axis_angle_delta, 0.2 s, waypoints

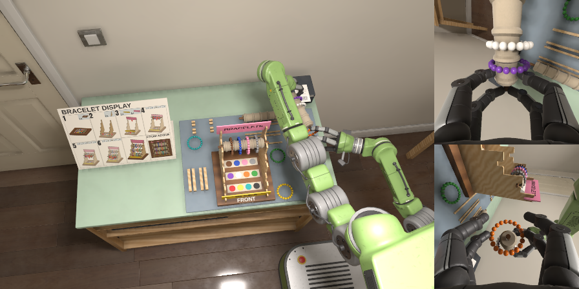R 511 178 221, 41 89 -20, -6 25 97, 60, tips 19 -38 147, 18 38 147, -18 40 146, -18 -40 146. L 708 225 229, 15 -48 -87, -21 84 -50, 29, tips 19 22 145, 18 -23 146, -18 -10 144, -18 9 144. Base. Camera -45 622 1474, 41 -6 -91, -12 -99 1

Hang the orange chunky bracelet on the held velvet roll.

right position: 3.6 1.0 -0.1; rotation: -0.66 0.27 -0.70 0.1; gripper: 6.0; thumb: 0.0 0.0 0.0; index: 0.0 0.0 0.0; middle: 0.0 -1.5 -0.2; ring: 0.0 1.5 -0.2
left position: 0.0 0.0 0.0; rotation: -0.37 0.93 -0.06 0.2; gripper: 1.4; thumb: 0.0 -3.0 -1.5; index: -0.1 4.0 -2.3; middle: 0.0 2.5 -1.4; ring: 0.0 -2.2 -1.1
